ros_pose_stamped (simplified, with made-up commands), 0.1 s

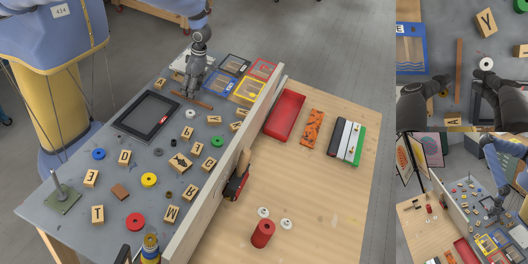R 653 152 69, 2 -4 -100, 11 -99 4, 45, tips 0 -34 177, 15 33 178, -15 33 178. Base. Camera 1172 -743 938, -32 60 -73, 82 56 11
pose: {position: {x: 0.6529, y: 0.1524, z: 0.0694}, orientation: {x: 0.998, y: 0.055, z: 0.010, w: 0.018}}
gripper: {position: 0.0447}
thumb: {thumb_x: 0.0000, thumb_y: -0.0342, thumb_z: 0.1770}
index: {index_x: 0.0152, index_y: 0.0330, index_z: 0.1781}
middle: {middle_x: -0.0152, middle_y: 0.0330, middle_z: 0.1781}
base: {forward: 0.0000, left: 0.0000, turn_left: 0.000}

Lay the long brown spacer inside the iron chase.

pose: {position: {x: 0.6513, y: 0.1535, z: 0.0594}, orientation: {x: 0.998, y: 0.055, z: -0.001, w: 0.003}}
gripper: {position: 0.0450}
thumb: {thumb_x: 0.0000, thumb_y: -0.0333, thumb_z: 0.1762}
index: {index_x: 0.0152, index_y: 0.0335, index_z: 0.1783}
middle: {middle_x: -0.0152, middle_y: 0.0335, middle_z: 0.1783}
